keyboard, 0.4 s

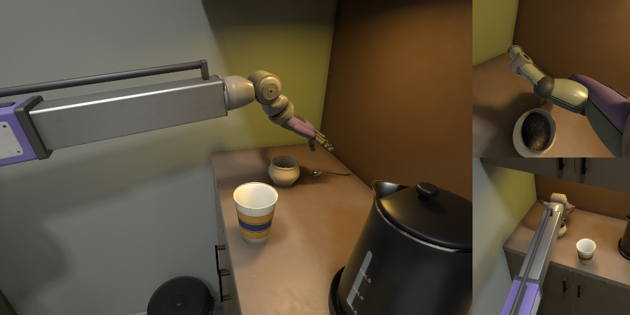R 160 329 658, -3 99 14, 98 0 18, 71, tips 115 37 46, 21 103 119, 4 144 103, -17 137 98, -36 118 85. Camera 422, -1 46 89, 100 2 0

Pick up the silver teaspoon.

> d4 f23 s1 q2 l1 thumb 1 0 0
